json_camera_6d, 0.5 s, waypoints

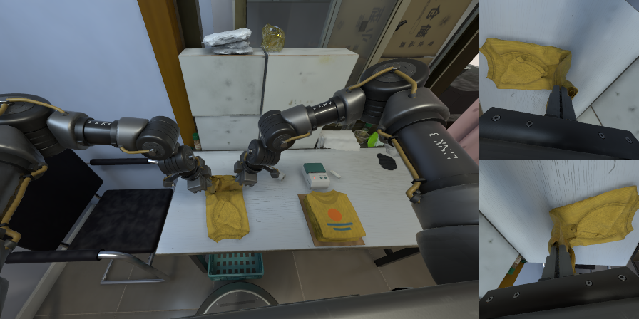R -5 74 621, -35 45 82, -1 88 -48, 4. L -120 89 612, 23 42 88, -18 -87 46, 2. Base. Camera 649, 0 -70 -71
{"right": {"position": [-0.005, 0.074, 0.621], "rotation": [0.938, 0.177, 0.297, -0.013, 0.877, -0.481], "gripper": 0.004}, "left": {"position": [-0.120, 0.089, 0.612], "rotation": [-0.957, 0.263, 0.124, -0.178, -0.868, 0.464], "gripper": 0.002}, "base": [0.000, 0.000, 0.000]}

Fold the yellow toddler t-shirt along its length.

{"right": {"position": [0.002, 0.122, 0.594], "rotation": [0.939, 0.174, 0.297, -0.012, 0.879, -0.476], "gripper": 0.006}, "left": {"position": [-0.113, 0.135, 0.586], "rotation": [-0.957, 0.261, 0.123, -0.178, -0.870, 0.460], "gripper": 0.000}, "base": [0.000, 0.000, -0.001]}
